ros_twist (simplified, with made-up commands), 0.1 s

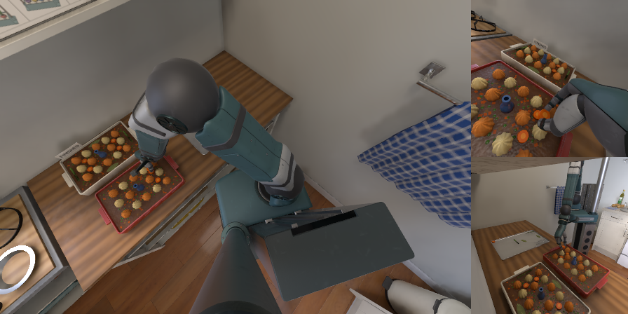R 299 482 115, -26 20 -94, 82 57 -11, 10, tips 15 29 124, 16 62 126, 7 45 63. Base. Camera -6 159 790, 35 -9 -93, -25 -97 0

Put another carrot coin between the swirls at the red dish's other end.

twist: {linear: {x: -0.089, y: 0.223, z: -0.005}, angular: {x: 0.02, y: 0.16, z: 0.15}}
gripper: {position: 0.000}
thumb: {thumb_x: 0.000, thumb_y: 0.000, thumb_z: 0.000}
index: {index_x: 0.000, index_y: 0.000, index_z: 0.000}
middle: {middle_x: 0.000, middle_y: 0.000, middle_z: 0.000}
cmd_vel: {linear: {x: 0.000, y: 0.000}, angular: {z: 0.00}}
